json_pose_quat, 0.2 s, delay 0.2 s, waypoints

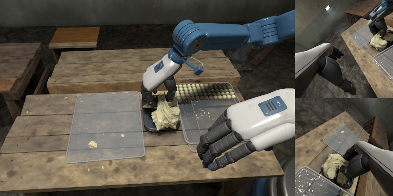R 741 -310 100, -21 -2 -98, 98 6 -21, 7, tips 23 58 173, 30 86 177, 6 87 177, -17 97 172, -40 86 155. L 602 -19 237, 0 0 -100, -100 0 0, 136, tips 21 16 175, 30 -149 177, 6 -149 178, -18 -150 173, -40 -147 146. Camera 842 261 694, -5 -71 -70, -100 6 1
{"right": {"position": [0.741, -0.310, 0.100], "rotation": [0.069, -0.680, -0.725, 0.080], "gripper": 0.007, "thumb": [0.023, 0.058, 0.173], "index": [0.030, 0.086, 0.177], "middle": [0.006, 0.087, 0.177], "ring": [-0.017, 0.097, 0.172], "little": [-0.040, 0.086, 0.155]}, "left": {"position": [0.602, -0.019, 0.237], "rotation": [0.000, -0.707, 0.707, 0.002], "gripper": 0.136, "thumb": [0.021, 0.016, 0.175], "index": [0.030, -0.149, 0.177], "middle": [0.006, -0.149, 0.178], "ring": [-0.018, -0.150, 0.173], "little": [-0.040, -0.147, 0.146]}}

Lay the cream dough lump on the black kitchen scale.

{"right": {"position": [0.740, -0.310, 0.086], "rotation": [0.023, -0.683, -0.729, 0.031], "gripper": 0.078, "thumb": [0.021, 0.013, 0.176], "index": [0.030, 0.114, 0.178], "middle": [0.006, 0.121, 0.177], "ring": [-0.017, 0.117, 0.173], "little": [-0.039, 0.118, 0.156]}, "left": {"position": [0.602, -0.019, 0.238], "rotation": [0.000, -0.708, 0.707, 0.000]}}
